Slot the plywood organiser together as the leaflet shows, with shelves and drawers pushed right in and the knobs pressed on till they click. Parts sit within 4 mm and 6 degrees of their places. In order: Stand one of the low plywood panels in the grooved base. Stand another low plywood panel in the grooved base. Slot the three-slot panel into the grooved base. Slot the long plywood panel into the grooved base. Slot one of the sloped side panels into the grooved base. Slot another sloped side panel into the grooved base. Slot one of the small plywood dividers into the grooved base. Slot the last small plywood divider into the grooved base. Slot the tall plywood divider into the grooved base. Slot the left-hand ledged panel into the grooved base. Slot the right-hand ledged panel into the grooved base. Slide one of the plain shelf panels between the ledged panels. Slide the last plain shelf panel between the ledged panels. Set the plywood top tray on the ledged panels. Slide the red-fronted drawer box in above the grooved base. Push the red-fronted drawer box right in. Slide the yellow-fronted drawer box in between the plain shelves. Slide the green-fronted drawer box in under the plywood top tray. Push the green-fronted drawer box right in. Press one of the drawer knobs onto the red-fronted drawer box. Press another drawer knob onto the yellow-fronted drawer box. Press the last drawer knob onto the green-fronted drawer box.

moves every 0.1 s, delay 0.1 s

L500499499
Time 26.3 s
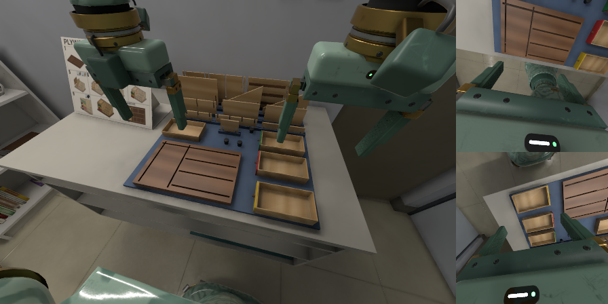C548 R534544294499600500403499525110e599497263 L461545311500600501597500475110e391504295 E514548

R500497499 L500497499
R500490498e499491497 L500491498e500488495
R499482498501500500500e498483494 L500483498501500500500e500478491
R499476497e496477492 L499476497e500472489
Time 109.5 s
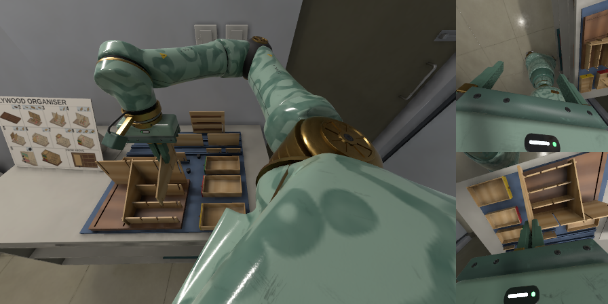C546 R454578318499600500400499499003e514527359 L397547221499600500548500588110e406500150 E438546

R500509500
R501515499
R501522499
R501526500500499500500
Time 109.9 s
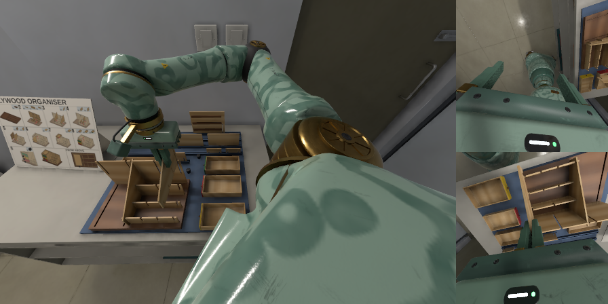C546 R454583318499600500400499499003e513529359 L397547221499600500548500588110e406500150 E438546

R500526500
R500522500500500500500
R501517499
hold
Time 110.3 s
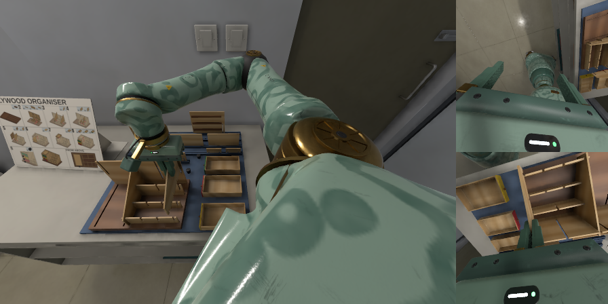C546 R454594318500600500400500499003e513534360 L397547221499600500548500588110e406500150 E438546

R501502500
hold
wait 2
R500501500
R500502500
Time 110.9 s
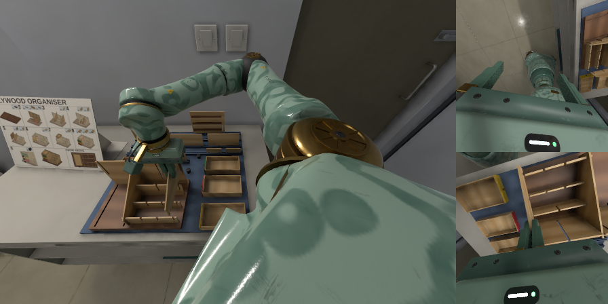C546 R454595318500600500400500499003e513535360 L397547221499600500548500588110e406500150 E438546

R500504500
R500505500
R500506500
R500508500
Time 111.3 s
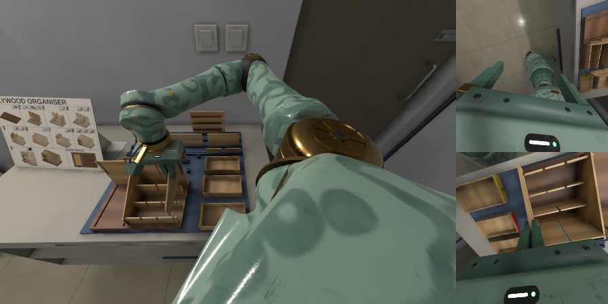C546 R454596318500600500400500499003e513536360 L397547221499600500548500588110e406500150 E438546

hold
hold
hold
hold
hold
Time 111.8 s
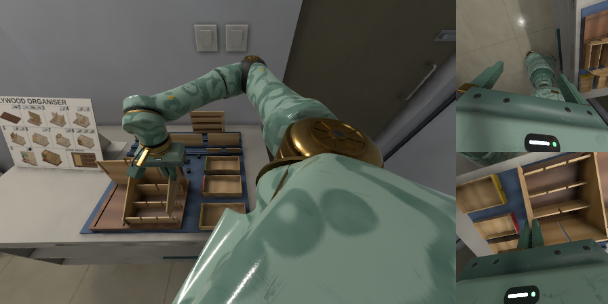C546 R454599318500600500400500499003e513537360 L397547221499600500548500588110e406500150 E438546

R500508500
R500517500
R500520500
R500517500
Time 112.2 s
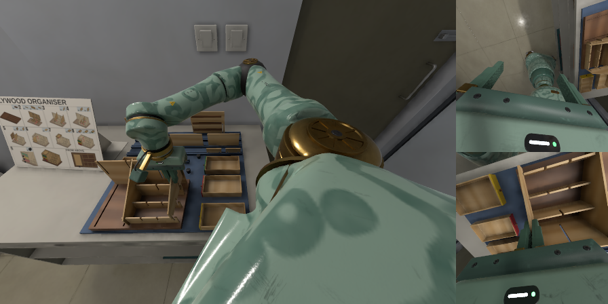C546 R454603318500600500400500499003e513539360 L397547221499600500548500588110e406500150 E438546

R500516499
R500518499
R500517500
R500515500
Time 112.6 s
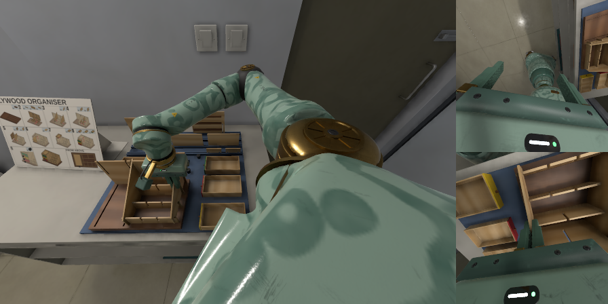C546 R454611318500600500400500499003e512542360 L397547221499600500548500588110e406500150 E438546

R500508500
hold
hold
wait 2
R500501499500500500515
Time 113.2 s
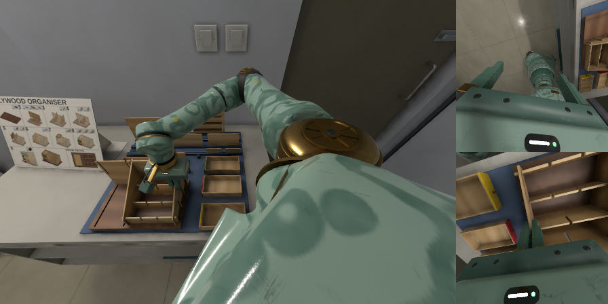C546 R454613318500600500400500499003e512544359 L397547221499600500548500588110e406500150 E438546

hold
hold
hold
hold
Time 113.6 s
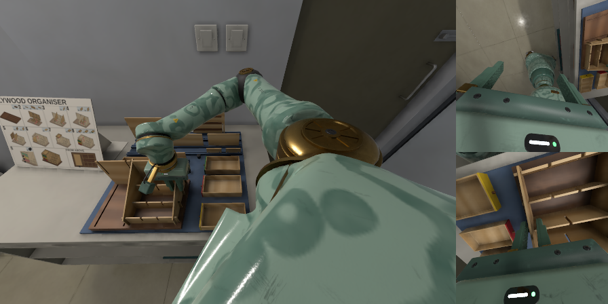C546 R454614318500600500400500499018e512544359 L397547221499600500548500588110e406500150 E438546

hold
R500490500
R500479500
R501468501500501500500
R503463503500504500500
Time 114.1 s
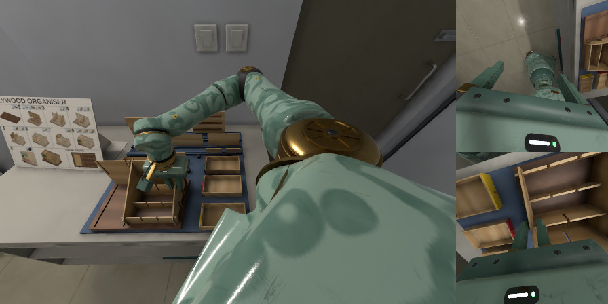C546 R454611318500600500400500499018e512542359 L397547221499600500548500588110e406500150 E438546

R506465509500510500500
R509471516499515499506
R511479521499518499500
R512485523500519499500
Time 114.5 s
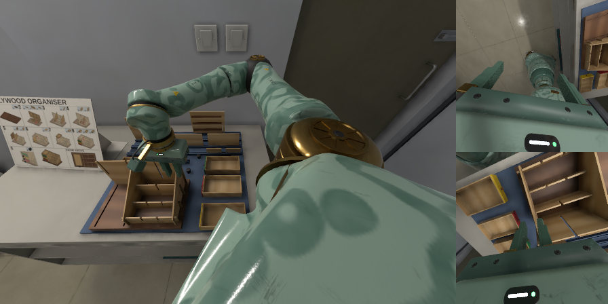C546 R456596322500600499401500512024e517536361 L397547221499600500548500588110e406500150 E438546

R513491524500519499500
R513494525500519499500
R513497526501519500500
R514499527501519500500
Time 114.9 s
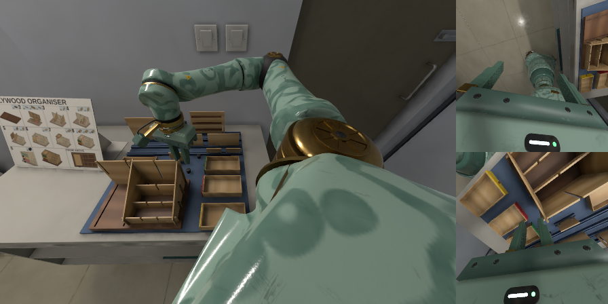C546 R461591332500600499408501539024e528536361 L397547221499600500548500588110e406500150 E438546

R514502528501519500500
R514504528501519500500
R514507529501519500500
R514509530501519500500
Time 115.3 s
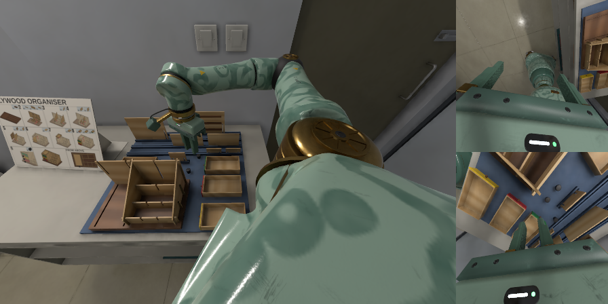C546 R467592344500600500422500563024e537537360 L397547221499600500548500588110e406500150 E438546

R513512530501519500500
R513514529501519500500
R513516529501519500500
R512518529501519500500
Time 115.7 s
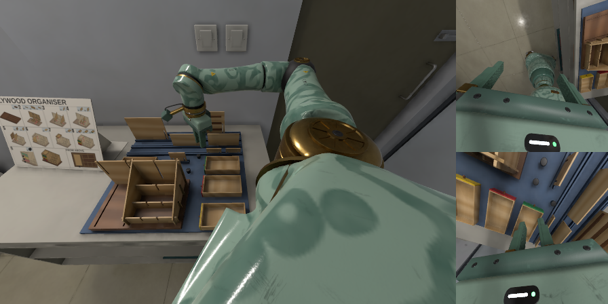C546 R473597356500600500442500582024e545538359 L397547221499600500548500588110e406500150 E438546

R511521527501519501500
R511523525501519501500
R509524523500519501500
R508525521500519500500
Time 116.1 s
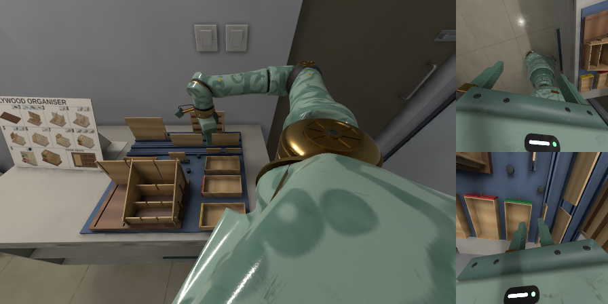C546 R477604367500600501464499593024e549540358 L397547221499600500548500588110e406500150 E438546

R507527518500518500500
R505527514500516500500
R503522509500511501500
R501514504501506501500
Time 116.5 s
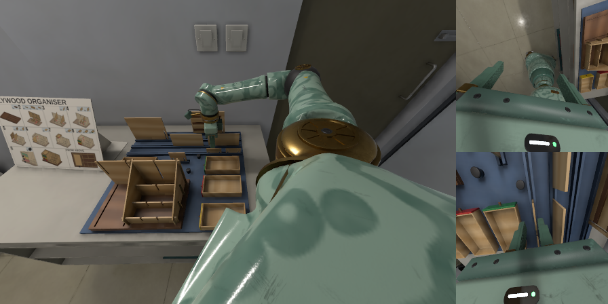C546 R481617376501600501493499600024e548542358 L397547221499600500548500588110e406500150 E438546

R501507501
hold
R501500499500500500500
hold
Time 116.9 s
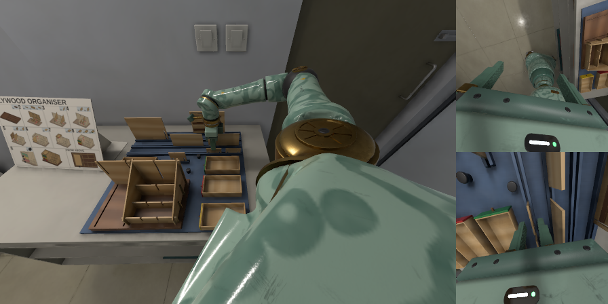C546 R482621377500600501499499600024e548543358 L397547221499600500548500588110e406500150 E438546

hold
R500499500
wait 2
R500507500
R500514500
R500517500
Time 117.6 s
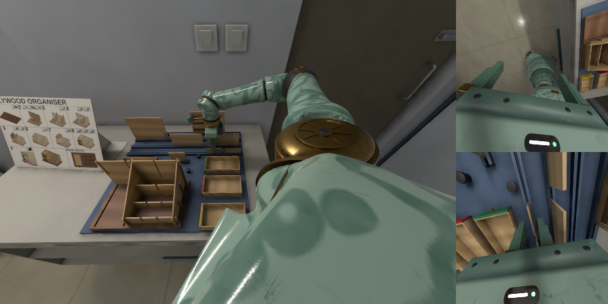C546 R481623377500600501499499600024e547543358 L397547221499600500548500588110e406500150 E438546

R500516500e493501502
R500510499500500500500
hold
hold
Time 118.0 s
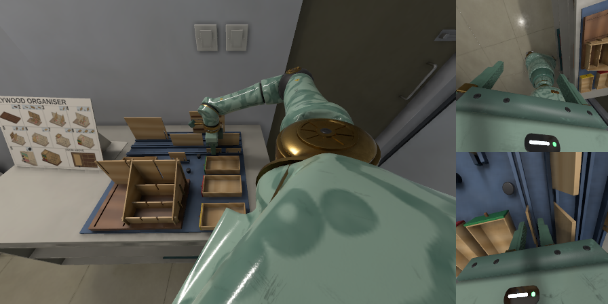C546 R481628377500600501499499600024e545544359 L398547221499600500548500588110e406499150 E438546

R501499500500500500476
hold
hold
hold
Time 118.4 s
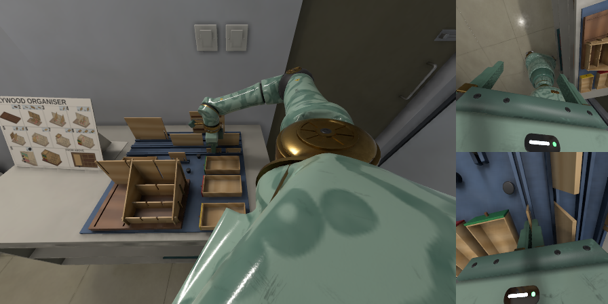C546 R482628377500600501499499600003e545544359 L397547221499600500548500588110e406499150 E438546

hold
hold
R501492500
R500483500
R499475499500499500500
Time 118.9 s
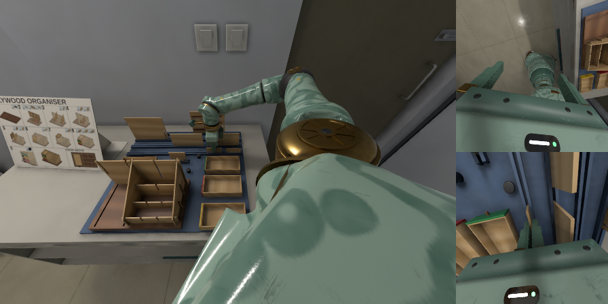C546 R482626377500600501499499600003e546543358 L398547221499600500548500588110e407499150 E438546

R497472497500497500500
R493469491500492500500
R488465484500486500500
R483462477500483501500
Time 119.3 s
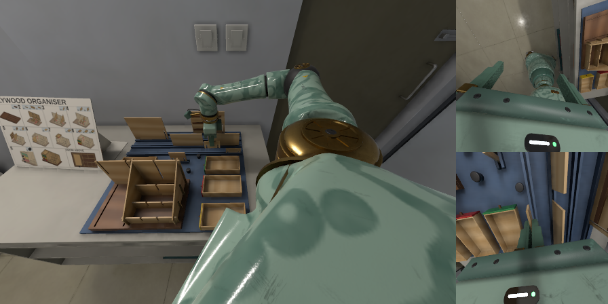C546 R479614374499600501491499600003e548541358 L397547221499600500548500588110e406499150 E438546

R480461473499481501500
R478463468499481500500
R475465465500480500500
R473469462500480501500
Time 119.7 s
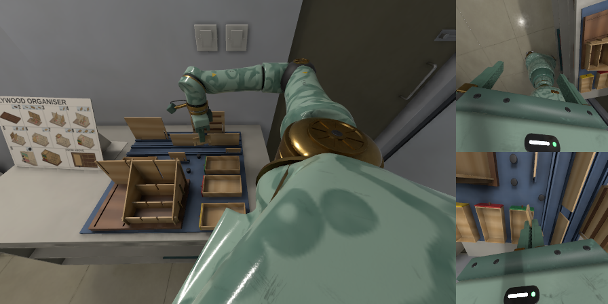C546 R471599363498600500465499594003e545539359 L397547221499600500548500588110e406499150 E438546

R472472459499480501500
R471477458499481500500e466488504
R470482457500481500500
R470488456500481500500
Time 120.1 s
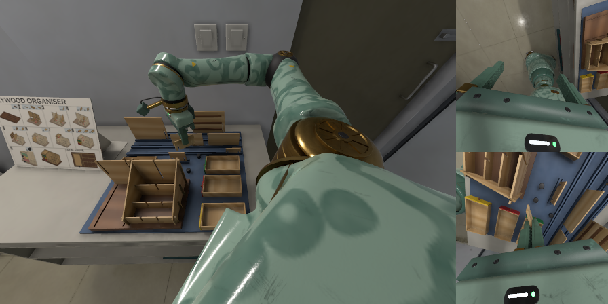C546 R458587346497600500440499580003e532534361 L398546221499600500548500588110e406499150 E438546

R471493455500480500500
R472499457500480500500
R473505459500481500500
R474511462500481500500
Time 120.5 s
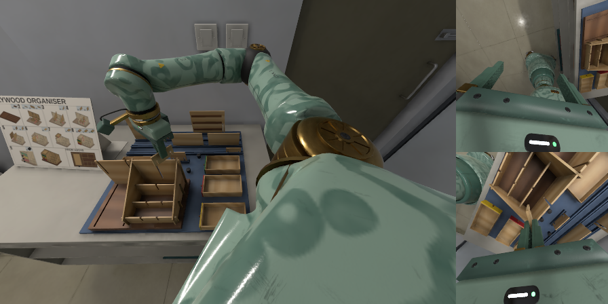C546 R447585330498600500422499562003e514531360 L398546221499600500548500588110e407499150 E438546

R476515463500481500500
R479519467500481501500
R482523470500480500500
R484526474500481500500
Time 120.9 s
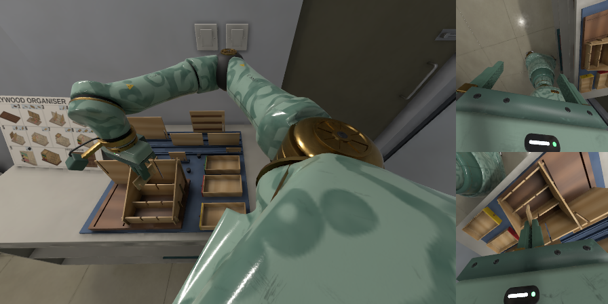C546 R436592313499600500406499535003e497532355 L398546221499600500548500588110e407499150 E438546

R486529477500481500500
R489531482500481500500
R492532486500483500500
R495528491500488501500
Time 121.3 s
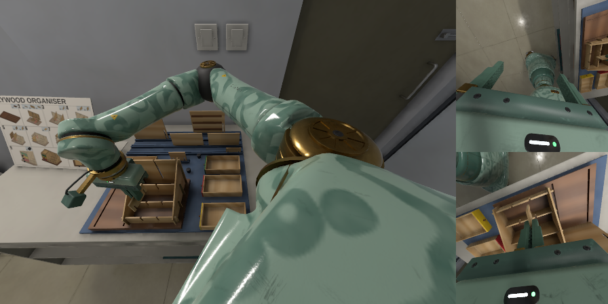C546 R431604304500600500400500507003e486538350 L398546221499600500548500588110e407499150 E438546

R498521496500494501500
R500511499
hold
hold
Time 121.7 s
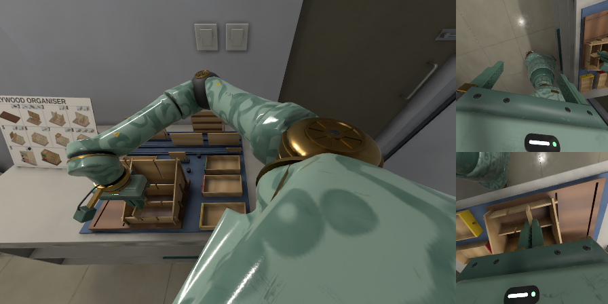C546 R430612302500600500400500499003e484542348 L398546221499600500548500588110e407499150 E438546

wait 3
R501500500
R501501500499500499500
R500505500
R500508500
R500512500
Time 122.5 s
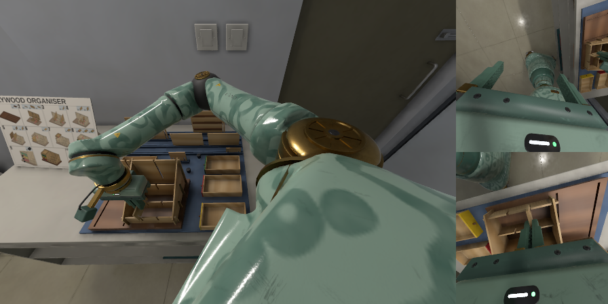C546 R430613302501600499400501499003e484543348 L398546221499600500548500588110e407499150 E438546

R500514500
R501516500
R501516500
R501514500
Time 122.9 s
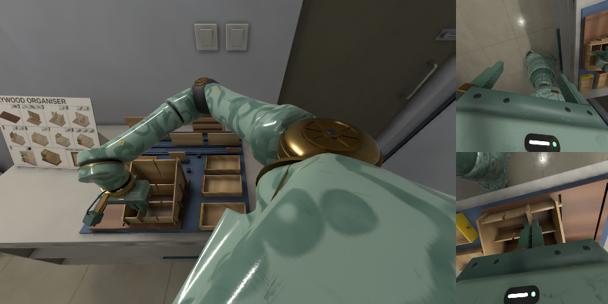C546 R430619302501600499400501499003e483546347 L398546221499600500548500588110e407499150 E438546

R500512499
R500506499
hold
hold
hold
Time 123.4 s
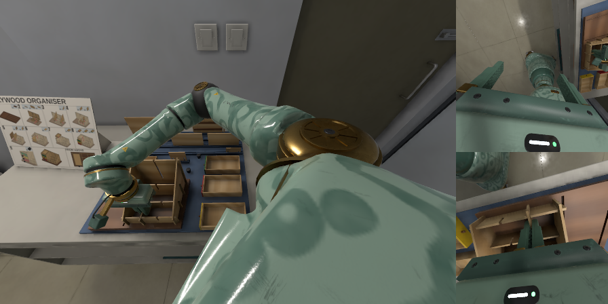C546 R430623302500600499400500499003e483549347 L398546221499600500548500588110e407499150 E438546

hold
R500501500500499500513
hold
hold
hold
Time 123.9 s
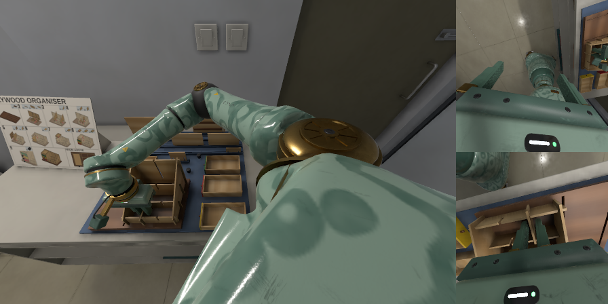C546 R430624302501600499400501498016e483549347 L398546221499600500548500588110e407499150 E438546

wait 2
R501491500
R501481500500501500500
R505475501500504500500
R511474503500508500500
